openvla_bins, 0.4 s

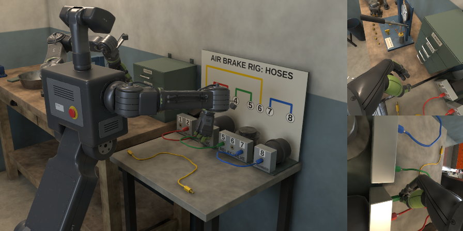R 126 107 1835, -28 59 75, -4 78 -63, 0, tips 15 39 125, 25 51 126, 6 51 125, -10 43 56, -22 42 51. L -206 -157 1879, 61 73 30, 54 -12 -83, 16, tips 15 -31 125, 24 -62 126, 6 -62 125, -10 -40 66, -21 -39 60. Base. Camera 816, -1 -93 -36

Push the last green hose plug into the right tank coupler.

134 126 132 128 128 128 0 128 128 128 128 127 127 128 128 128 128 128 128 128 128 128 127 128 128 128 128 128 43 128 128 128 128 128 128 128 128 128 128 128 128 128 128 128 128 128 128
